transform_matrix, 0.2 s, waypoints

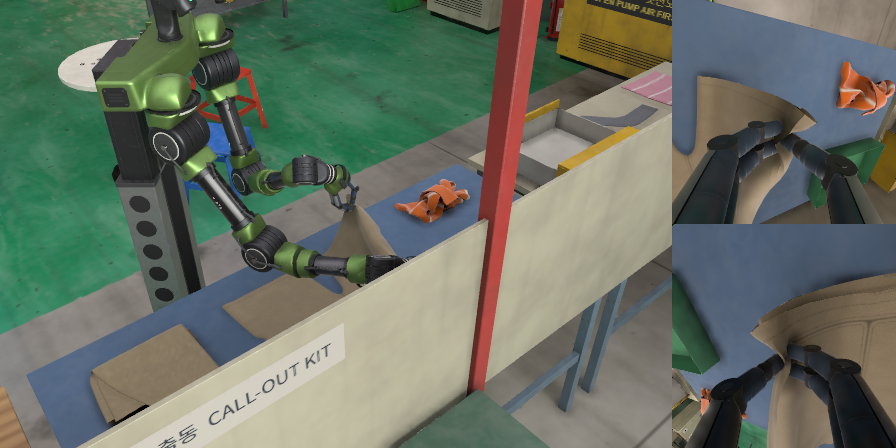R 705 -318 121, 22 35 -91, -76 -53 -39, 0, tips 0 -7 146, 12 10 146, -12 10 146. L 509 7 196, 35 20 -92, 70 59 40, 0, tips 0 3 143, 12 -9 145, -12 -10 146. Base. Camera 606 -1663 1367, -7 80 -60, 100 6 -4
right matrix: 0.618 -0.755 0.217 0.705 -0.772 -0.530 0.352 -0.318 -0.151 -0.385 -0.910 0.121; gripper: 0.000; thumb: 0.000 -0.007 0.146; index: 0.012 0.010 0.146; middle: -0.012 0.010 0.146
left matrix: -0.619 0.704 0.348 0.509 0.783 0.589 0.202 0.007 -0.063 0.398 -0.915 0.196; gripper: 0.000; thumb: 0.000 0.003 0.143; index: 0.012 -0.009 0.145; middle: -0.012 -0.010 0.146
base: 0.000 0.000 0.000

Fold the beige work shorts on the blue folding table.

right matrix: 0.618 -0.755 0.218 0.705 -0.772 -0.530 0.353 -0.318 -0.151 -0.386 -0.910 0.121; thumb: 0.000 0.028 0.122; index: 0.012 -0.016 0.132; middle: -0.012 -0.016 0.132
left matrix: -0.619 0.703 0.349 0.508 0.783 0.589 0.202 0.007 -0.064 0.398 -0.915 0.196; thumb: 0.000 -0.025 0.123; index: 0.012 0.015 0.133; middle: -0.012 0.015 0.133
base: -0.004 -0.004 0.001
